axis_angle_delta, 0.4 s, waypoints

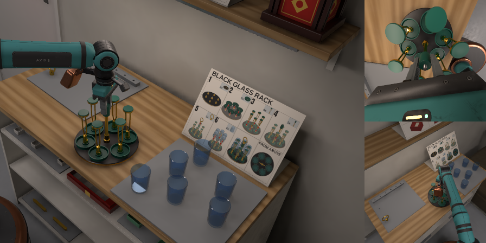R 488 -434 176, 0 0 -100, -99 -15 0, 27. Base. Camera -449 -1083 1064, 73 27 -63, 43 -90 11

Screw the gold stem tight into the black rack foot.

position: 0.0 0.0 0.1; rotation: 0.00 0.01 -1.00 11.5; gripper: 0.0
base: 0.0 0.0 0.0
